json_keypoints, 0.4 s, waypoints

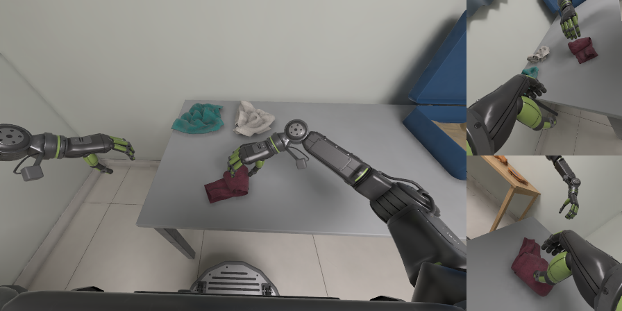R 430 -19 840, -8 33 -94, -21 92 34, 51, tips 14 14 125, 21 80 126, 4 80 126, -13 80 122, -27 82 109. L 419 373 899, 12 -16 -98, -63 75 -20, 60, tips 15 -10 125, 21 -84 126, 4 -84 125, -12 -85 121, -28 -87 109. Base. Head 1 50. Camera 99 4 1331, 64 2 -77, 3 -100 0
{"right": {"points": [439.5, -58.3, 953.0, 437.2, -51.1, 828.1, 422.5, 13.8, 852.2], "thumb": [14.4, 14.0, 124.7], "index": [21.1, 79.8, 125.5], "middle": [3.6, 79.8, 125.6], "ring": [-12.7, 79.8, 121.8], "little": [-27.3, 81.6, 109.3]}, "left": {"points": [404.0, 391.6, 1017.0, 393.6, 402.7, 891.5, 443.8, 342.8, 907.4], "thumb": [15.1, -9.6, 124.7], "index": [20.9, -84.3, 125.5], "middle": [4.0, -84.4, 125.3], "ring": [-12.3, -84.8, 121.4], "little": [-27.6, -87.1, 109.2]}, "base": [0.0, 0.0, 0.000], "head": [0.026, 0.872]}

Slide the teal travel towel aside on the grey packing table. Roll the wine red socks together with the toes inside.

{"right": {"points": [438.7, -60.5, 916.5, 437.8, -57.4, 791.4, 423.3, 8.9, 813.5], "thumb": [14.6, 14.2, 124.7], "index": [21.1, 79.3, 125.5], "middle": [3.6, 80.1, 125.6], "ring": [-12.7, 79.7, 121.8], "little": [-27.3, 82.4, 109.3]}, "left": {"points": [404.1, 391.7, 1017.0, 393.4, 402.9, 891.4, 443.9, 342.6, 907.4], "thumb": [15.3, -8.8, 124.7], "index": [20.8, -84.5, 125.5], "middle": [4.0, -84.0, 125.3], "ring": [-12.4, -84.6, 121.4], "little": [-27.6, -87.0, 109.2]}, "base": [-0.1, 0.0, 0.000]}
